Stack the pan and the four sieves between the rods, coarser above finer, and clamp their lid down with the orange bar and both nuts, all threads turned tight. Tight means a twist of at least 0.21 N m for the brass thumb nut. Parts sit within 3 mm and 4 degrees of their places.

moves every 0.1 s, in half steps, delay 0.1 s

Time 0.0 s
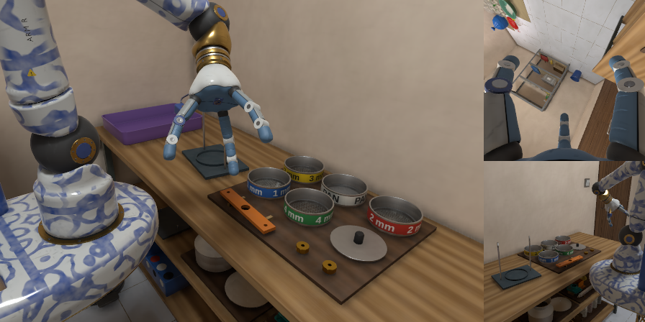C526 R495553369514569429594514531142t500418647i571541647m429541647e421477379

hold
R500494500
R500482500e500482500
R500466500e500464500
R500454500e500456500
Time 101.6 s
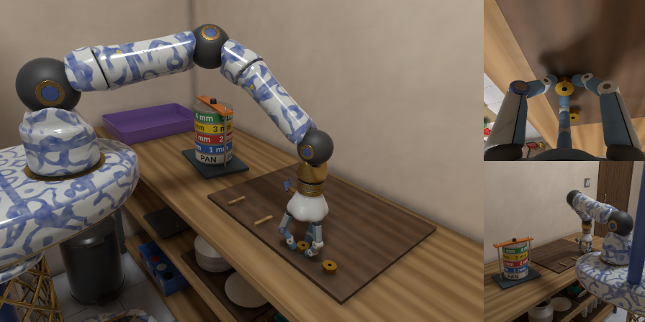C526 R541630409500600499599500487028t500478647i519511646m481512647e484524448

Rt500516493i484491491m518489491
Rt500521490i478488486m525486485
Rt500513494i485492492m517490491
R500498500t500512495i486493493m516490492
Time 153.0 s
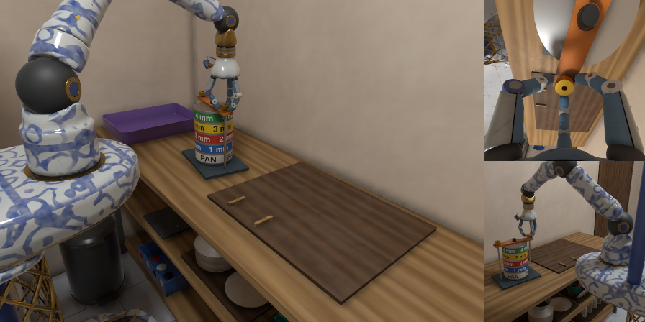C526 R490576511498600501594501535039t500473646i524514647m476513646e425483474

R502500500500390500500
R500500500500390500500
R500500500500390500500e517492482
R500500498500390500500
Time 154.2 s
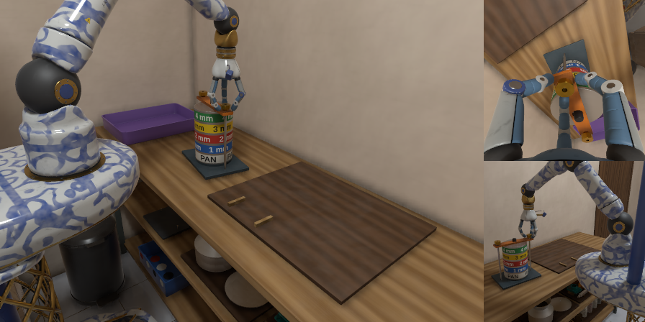C526 R489576511499600501404498527037t500474646i523513647m477513646e438477461

R500498500500470500500t500504500i496497500m504498500
Ri496497500m504498500
Rt500499500i499499499m502499499
R500500498500504500500t500505498i492495496m509495496
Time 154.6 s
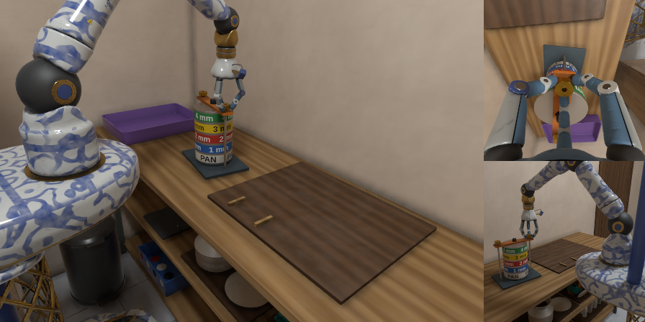C526 R489575512499600501400499494028t500479646i519511647m480511647e440477459

R500500498500538500500t500511494i484491491m516491491e487500509
R500500498500582500500t500516492i479488488m521488487
R500498498500604500500m522487487
R500498498500610500500t500516492i478488487m522486486
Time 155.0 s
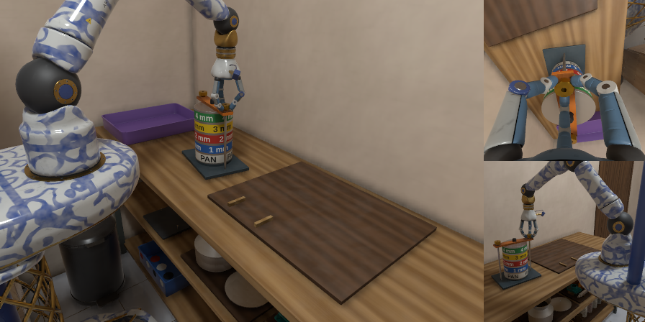C526 R489576511499600501403498524025t500480645i517510646m482511646e438477461

R500498498500610500500
R500496498500610500500e476506521
R500496498500610500500
R498496498500610500500
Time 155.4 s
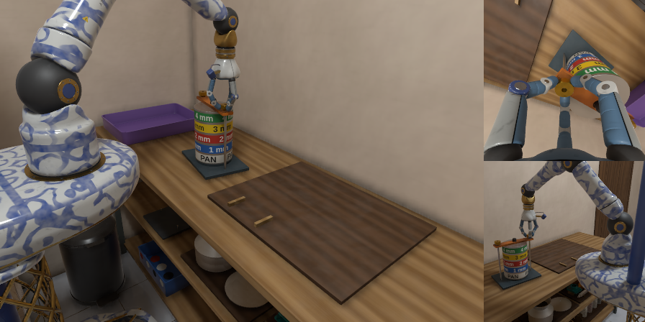C526 R489576512499600501452499588024t500481645i517510645m482511646e434478465

R498496498500612500500
R498496498500612500500
R498496498500610500500e478510521
R498496498500610500500m521484487
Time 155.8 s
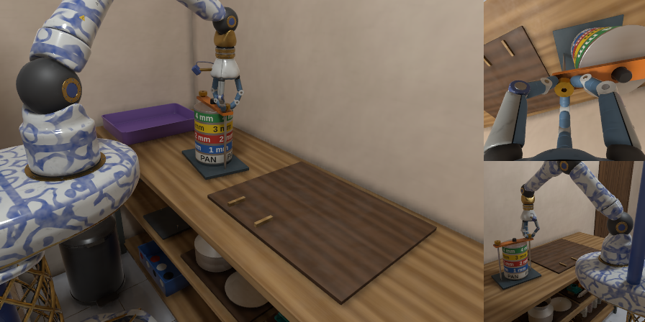C526 R489576512499600501533500594024t500481645i517510645m482511646e429479469

R498496498500610500500
R498494498500610500500e476514521
R498494498500610500500
R498494498502610500500
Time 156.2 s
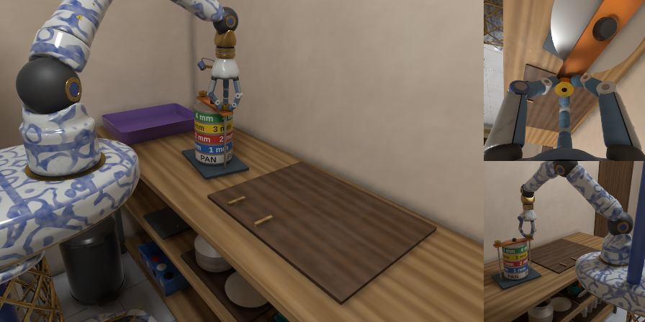C526 R489576512498600501592501539024t500481645i517510646m482511646e425482474

R498494498502610500500
R498494500500610500500e477522525
R496494501500612500500
R498494500500610500500
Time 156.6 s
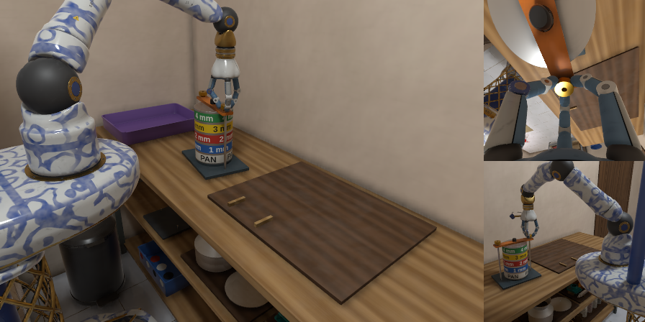C526 R489576512499600501591502459024t500481645i517510646m483511646e421487478

R498494500502610500500
R498494500502610500500e480526521
R498494500500610500500
R498494500500610500500t500514494i481490489m518486489
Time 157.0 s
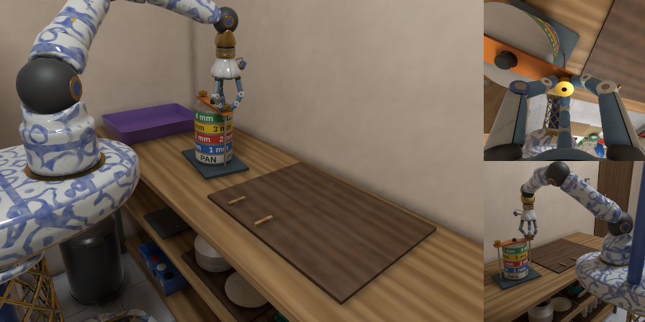C526 R490576512499600501531501405024t500480645i517510646m483511646e417492483

R498494500502610500500t500506498i491496496m508494496
R498494500502608500500t500499500i501500500m500501500e485526517
R498494500500574500500i501501500m499501500
R498496500500530500500t500499500i501501500m498500500
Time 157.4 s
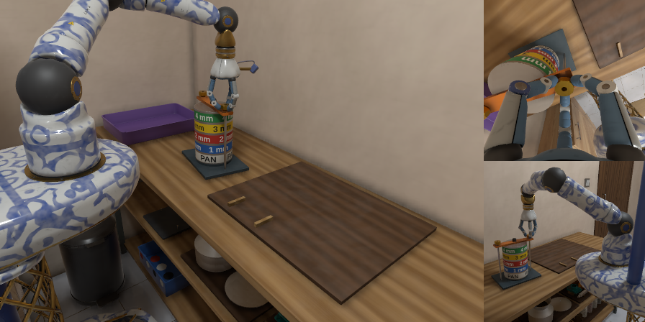C526 R490576512499600501451500413026t500479646i519510646m482512646e414497487

Rt500498499i501501499m498500499
Rt500497499i502501499m497501499
Rm497501500
R500500500500496500500t500499500i501501500
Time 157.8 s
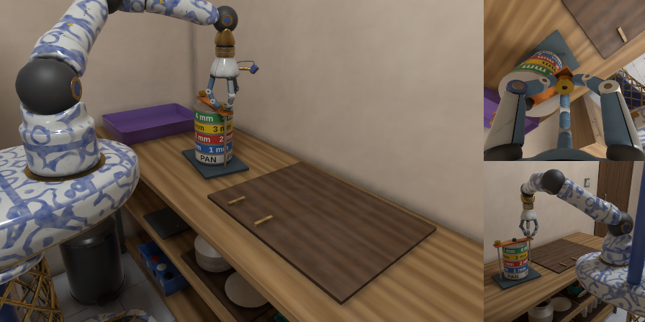C526 R489576512499600501440500420031t500477645i521511646m480513646e413498488

R500500500500460500500t500499501i502502501m498501501
R502500500498414500500t500498502m498501501
R502500498498392500500t500498501e513474483
R502498498500386500500
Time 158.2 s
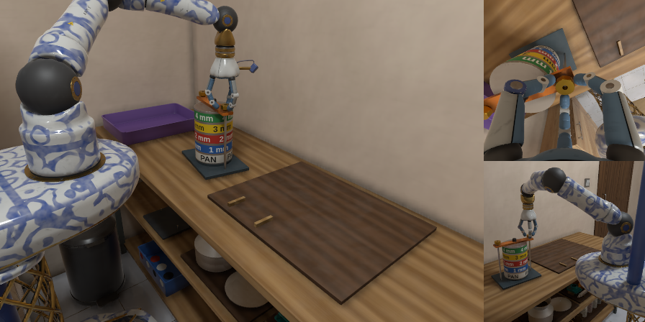C526 R489576512498600501468500405036t500475646i523513646m478514646e415496486

R500498498500384500500t500499500m499500500
R502500498500384500500t500499500e514476481
R500500500500384500500
R500500500500384500500
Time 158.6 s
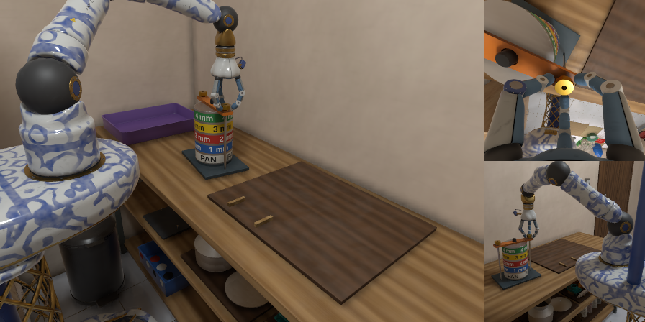C526 R489576511498600501551502414038t500473646i523513646m477514647e418490482

R500500500500384500500
R502500498498384500500e520482479
R502500500498384500500
R500500500500384500500
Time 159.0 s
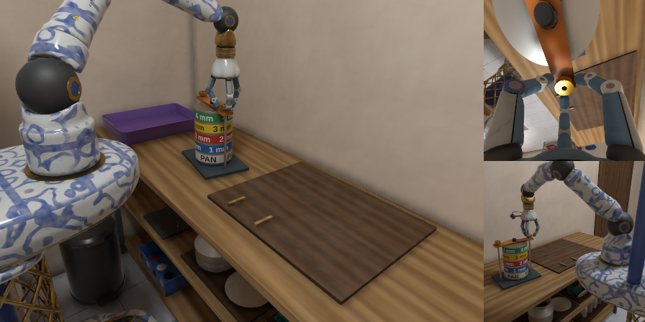C526 R489576511499600501599502484038t500473646i523513646m476514647e422485477

R502500498500384500500e520484478
R500500498500384500500
R500500500500384500500
R502500498500384500500t500501500i499499500m502499500
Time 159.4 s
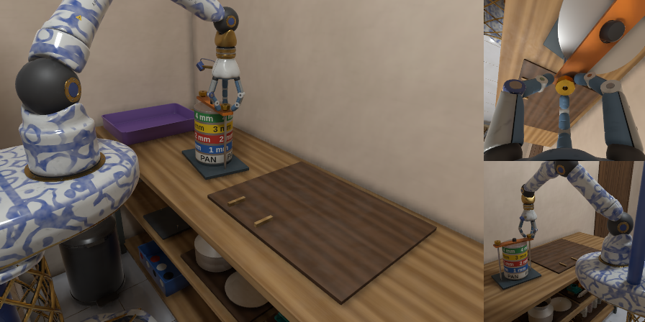C526 R490576511499600501575500566038t500473646i523513646m476514647e427481472

R502500500500384500500t500505500i496498500m504497500e519492484
R500500500498388500500m504497500
R498500500500424500500t500505500i496498500m505497500
R500500500500470500500t500505500i496497500m505497500
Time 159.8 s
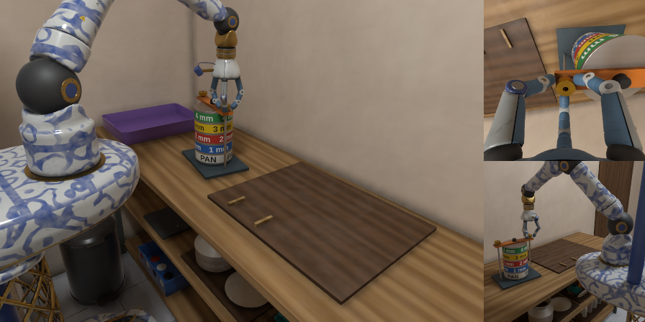C526 R490576511499600501498499600032t500476646i521512647m479512647e431479467

Rt500501500i498498499m502499499
Rt500505497i491494495m509495495
R500500498500504500500t500511494i483490491m516491491
R500500498500540500500t500516492i478487487m522488487
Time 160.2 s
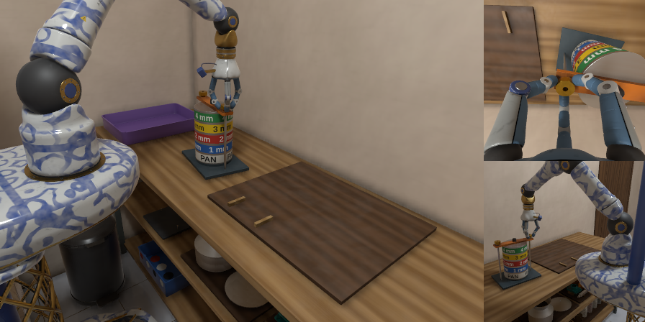C526 R490576512499600501485499599027t500479646i519511647m481510646e432479467

R500498498500588500500i477487487m522488487
R498498498500614500500
R498496498500620500500t500515492i477488486e474510522
R498496498500618500500
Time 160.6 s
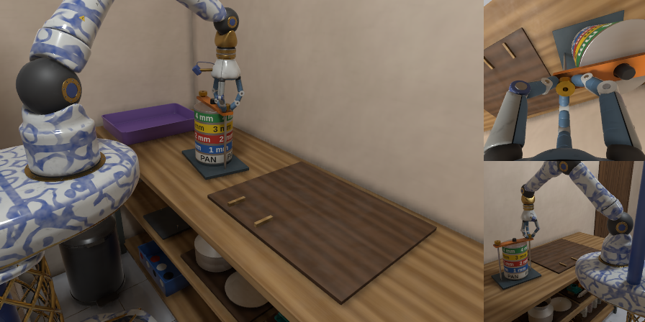C526 R490576511499600501538500592024t500481645i519510646m483509646e430480469

R498496498502618500500
R498496498502620500500e474516524
R498496500500620500500
R498496500500618500500
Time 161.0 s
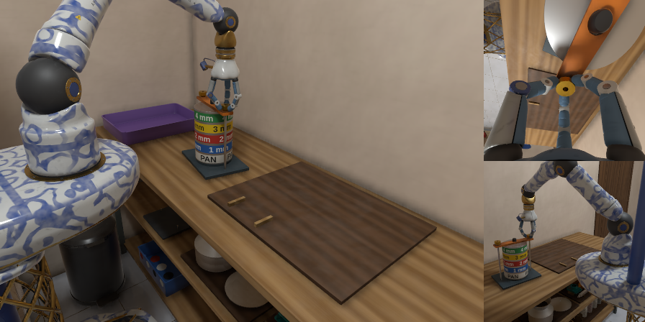C526 R489576511498600501596501528023t500481645i519510646m483509646e424483474

R498496500500618500500
R498496500500620500500e477524525
R498494502500620500500
R498494502500618500500
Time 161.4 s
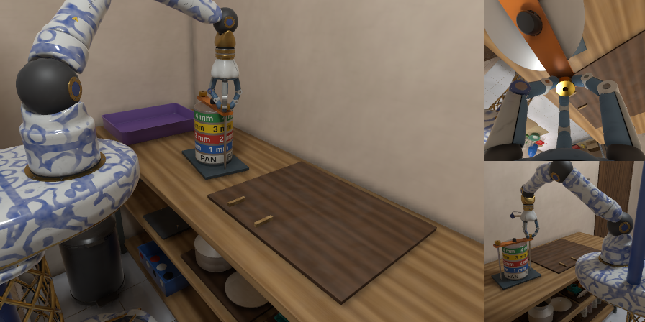C526 R489577511498600501582502442023t500481645i519510646m483509646e420488480

R498494500502618500500
R500494500502620498500e480528522
R500494500500620500500t500513494i479490489m518490490
R500494500500620500500t500506497i491496496m508496496
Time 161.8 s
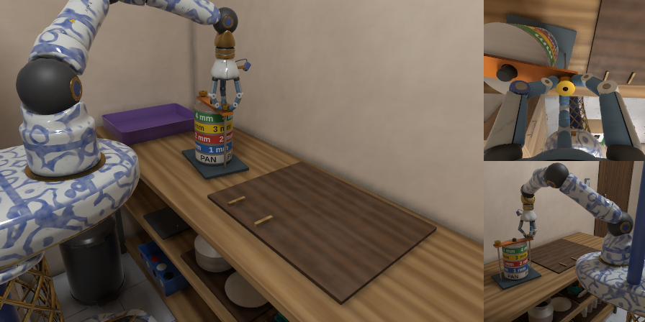C526 R489577512498600501506501400024t500481645i519510646m483509646e416494484

R500494500500616500500t500499500i500501500m499500500
R500494500500578500500i501501500m499501500e491522514
R500496500500532500500t500499500i501501500m498501500
Rt500499500i501501500m498501500
